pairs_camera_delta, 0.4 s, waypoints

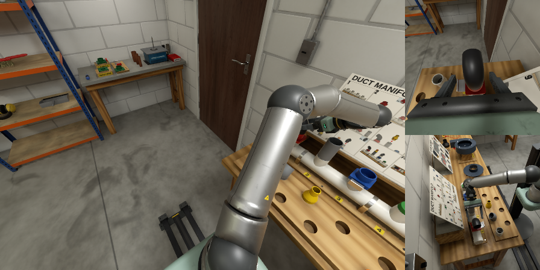R 463 -49 730, -40 5 91, 84 -37 39, 78. Base. Camera 646, 0 -73 -68

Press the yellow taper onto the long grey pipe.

position x=-4 y=+33 z=-81 rotation rx=+1.6 ry=+8.5 rz=+9.2 | base forward=+0 left=+0 turn_left=+0.0
